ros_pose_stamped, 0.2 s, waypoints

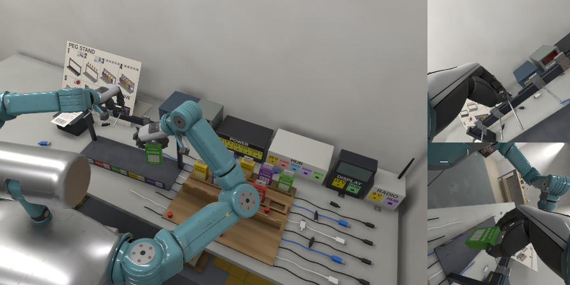R 478 -115 247, 37 15 -92, -23 97 6, 47, tips 15 16 124, 21 78 126, 4 78 125. L 600 56 277, 38 -6 -92, -91 12 -39, 1, tips 15 -38 124, 20 -54 126, 5 -54 125. Base. Camera -163 -436 948, 70 13 -70, 23 -97 5
right_pose: {position: {x: 0.4784, y: -0.1151, z: 0.2467}, orientation: {x: -0.108, y: 0.973, z: 0.053, w: 0.194}}
right_gripper: {position: 0.0475}
right_thumb: {thumb_x: 0.0154, thumb_y: 0.0157, thumb_z: 0.1240}
right_index: {index_x: 0.0212, index_y: 0.0782, index_z: 0.1255}
right_middle: {middle_x: 0.0042, middle_y: 0.0782, middle_z: 0.1251}
left_pose: {position: {x: 0.6000, y: 0.0560, z: 0.2769}, orientation: {x: -0.646, y: 0.738, z: -0.149, w: 0.128}}
left_gripper: {position: 0.0012}
left_thumb: {thumb_x: 0.0150, thumb_y: -0.0379, thumb_z: 0.1241}
left_index: {index_x: 0.0203, index_y: -0.0540, index_z: 0.1258}
left_middle: {middle_x: 0.0045, middle_y: -0.0542, middle_z: 0.1253}
base: {forward: 0.0000, left: 0.0000, turn_left: 0.000}

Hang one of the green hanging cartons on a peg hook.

right_pose: {position: {x: 0.4779, y: -0.1150, z: 0.2466}, orientation: {x: -0.108, y: 0.973, z: 0.055, w: 0.195}}
right_gripper: {position: 0.0331}
right_thumb: {thumb_x: 0.0151, thumb_y: 0.0237, thumb_z: 0.1229}
right_index: {index_x: 0.0211, index_y: 0.0738, index_z: 0.1246}
right_middle: {middle_x: 0.0042, middle_y: 0.0746, middle_z: 0.1244}
left_pose: {position: {x: 0.6138, y: 0.0446, z: 0.2656}, orientation: {x: -0.636, y: 0.741, z: -0.164, w: 0.136}}
left_gripper: {position: 0.0002}
left_thumb: {thumb_x: 0.0161, thumb_y: -0.0503, thumb_z: 0.1198}
left_index: {index_x: 0.0203, index_y: -0.0440, index_z: 0.1218}
left_middle: {middle_x: 0.0047, middle_y: -0.0496, middle_z: 0.1232}
base: {forward: -0.0001, left: -0.0005, turn_left: 0.000}
